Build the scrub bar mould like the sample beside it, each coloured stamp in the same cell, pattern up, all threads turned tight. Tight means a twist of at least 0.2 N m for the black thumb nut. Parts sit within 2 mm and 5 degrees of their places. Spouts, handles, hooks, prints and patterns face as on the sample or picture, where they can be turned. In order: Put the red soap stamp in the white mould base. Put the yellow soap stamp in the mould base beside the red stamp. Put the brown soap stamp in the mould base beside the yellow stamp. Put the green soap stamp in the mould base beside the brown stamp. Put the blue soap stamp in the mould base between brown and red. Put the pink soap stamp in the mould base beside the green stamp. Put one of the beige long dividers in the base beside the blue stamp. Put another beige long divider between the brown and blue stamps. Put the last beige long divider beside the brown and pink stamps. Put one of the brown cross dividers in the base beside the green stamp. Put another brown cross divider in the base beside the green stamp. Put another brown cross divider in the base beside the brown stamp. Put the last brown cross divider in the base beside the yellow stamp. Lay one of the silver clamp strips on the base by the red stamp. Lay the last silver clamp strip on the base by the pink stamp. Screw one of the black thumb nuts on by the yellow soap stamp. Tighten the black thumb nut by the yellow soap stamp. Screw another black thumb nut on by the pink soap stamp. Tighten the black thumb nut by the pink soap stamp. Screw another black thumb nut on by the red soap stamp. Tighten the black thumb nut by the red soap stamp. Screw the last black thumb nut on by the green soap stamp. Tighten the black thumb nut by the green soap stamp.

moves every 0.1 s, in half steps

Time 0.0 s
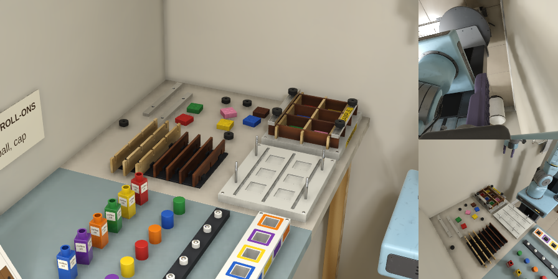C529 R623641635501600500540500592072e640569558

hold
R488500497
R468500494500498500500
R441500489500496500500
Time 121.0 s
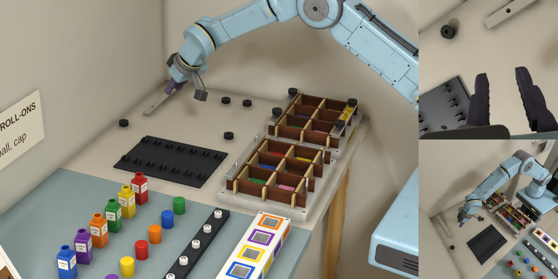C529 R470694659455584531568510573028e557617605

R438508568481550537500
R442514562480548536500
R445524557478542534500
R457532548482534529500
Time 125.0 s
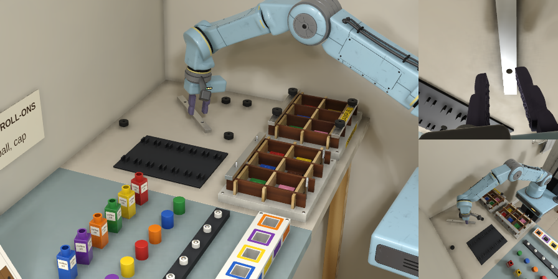C529 R487709658491600500591508540028e554630613

R501502514501528479500
R499500506500514490500
hold
R500500500500500500500
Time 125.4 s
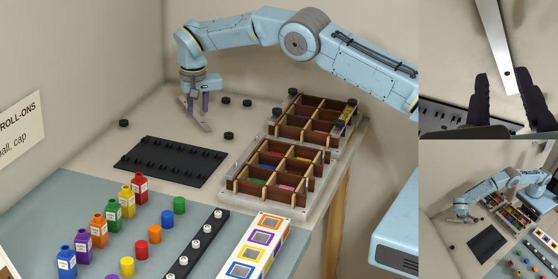C529 R488709660500600501596499527028e551637613

hold
hold
R502508509500494500500
R502518519500488500500
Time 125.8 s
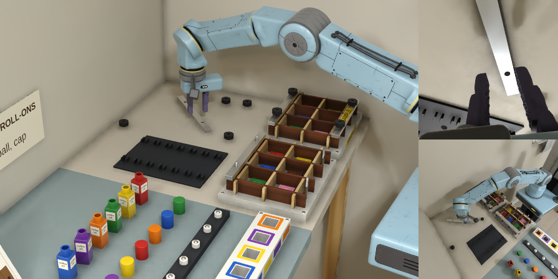C529 R487710660501600501596499529028e551638613

R503526523500486500500
R503528520500488500500
R503526513
R502520506500498500500
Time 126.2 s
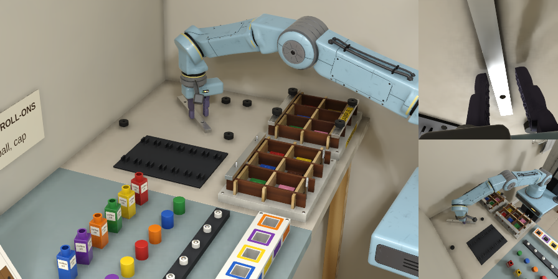C529 R488716665501600501593499537028e551644617

R503510500
hold
hold
R500500500500500500472
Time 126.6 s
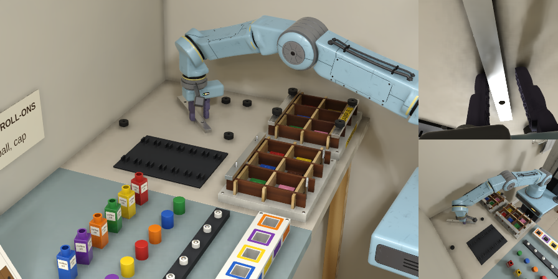C529 R488717665501600501593499537028e551644617

hold
hold
hold
hold
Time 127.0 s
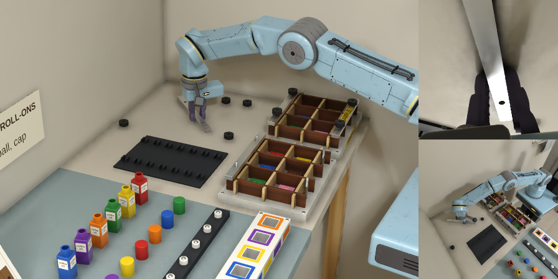C529 R488717665501600501593499537017e551644617

hold
R500496500
R500478500
R500456497
R509432485500502500500
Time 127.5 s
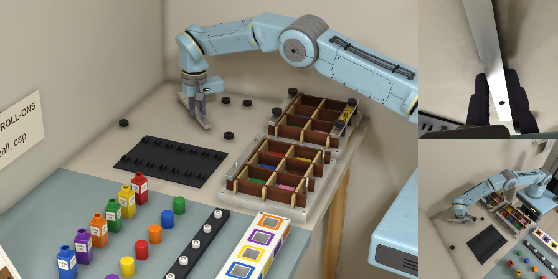C529 R488713665501600501593499537017e551642616

R520418470500506500500
R533430452500512500500
R542452437500516500500
R551470425500518500500e537398449
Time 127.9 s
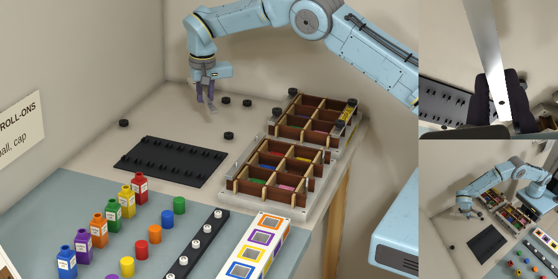C529 R495699655500600501596499529017e556621608

R559478417502520499500
R563490411500522497500
R563496408499522498500
R565500410499522498500
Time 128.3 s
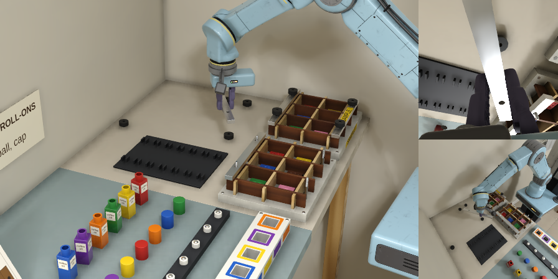C529 R508696636500600501599499513017e565602595

R565500410499522498500
R562500410500522500500
R565500407500522500500
R563500408499522498500
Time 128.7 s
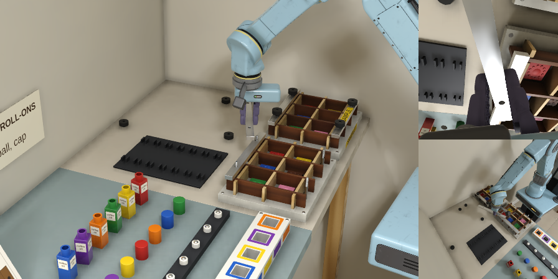C529 R522696616500600501600500497017e573590582

R565500410499522498500
R565500410500522497500
R565500410502522499500
R560500414500520500500
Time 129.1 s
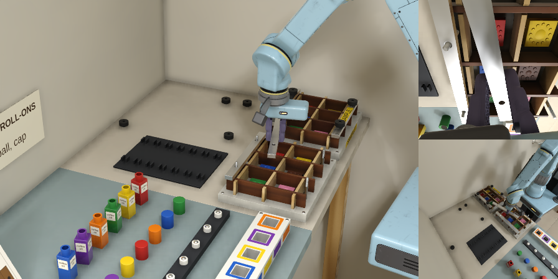C529 R535696596501600501598500480017e582583570

R559500417500520500500
R556500419499520498500
R553500424499518498500
R544502439500514500500
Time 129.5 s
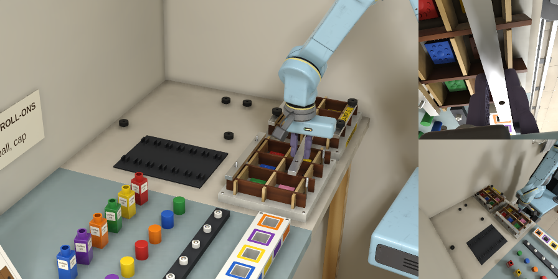C529 R548696579501600501594499465017e591578561

R531504456500510500500
R518502474499506498500
R507500490
hold
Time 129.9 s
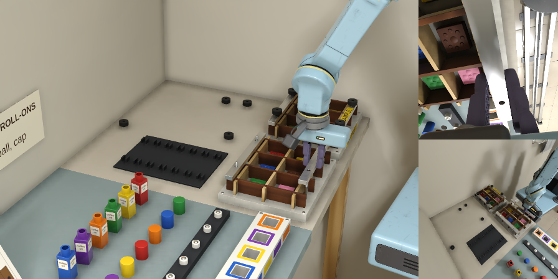C529 R552696572501600500592499461017e594576558

R498500501500500500500
hold
hold
R500508500
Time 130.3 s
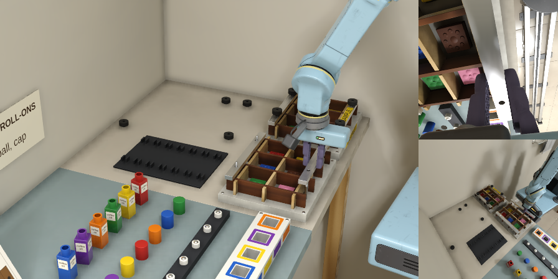C529 R552696572501600500592499461017e594577559

R500516500
R500516500
R500514500501502502500
R500516500
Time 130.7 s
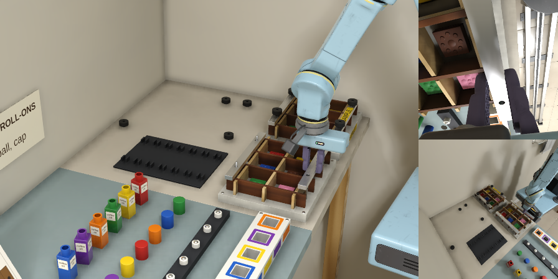C529 R552700572501600501592500460017e591578558

R500518500500500500500
R501518502
R501518502
R500510500
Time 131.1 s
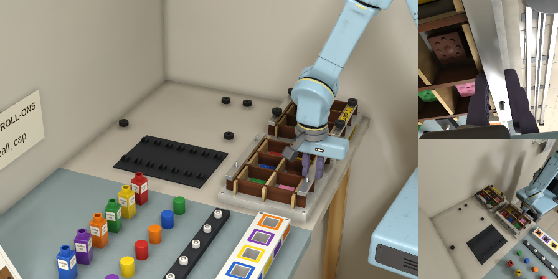C529 R552704572501600501592500460017e587580559

hold
hold
R500502500500500500511
hold
hold
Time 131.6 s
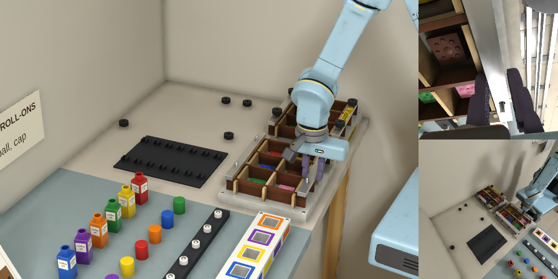C529 R552704572500600501592500460025e586580559

hold
R498490501
R494472502
R482460519500484500500
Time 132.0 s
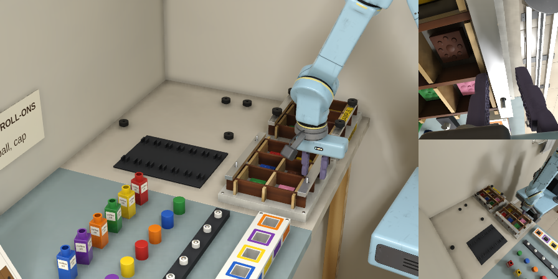C529 R552702572501600501592500460028e589579559

R467460548500460500500
R452470575500440500500
R444480588500428500500
R441492591500424500500
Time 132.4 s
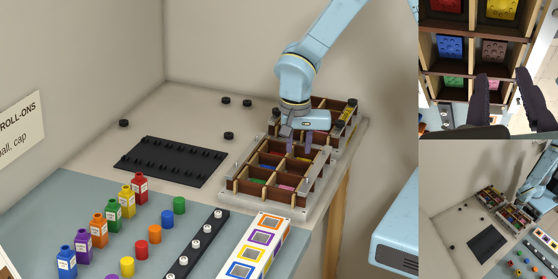C529 R542695587501600500600499500028e588579568

R441498591500422500500
R442498592500422500506
R444500591501424502500
R443502589501424502500
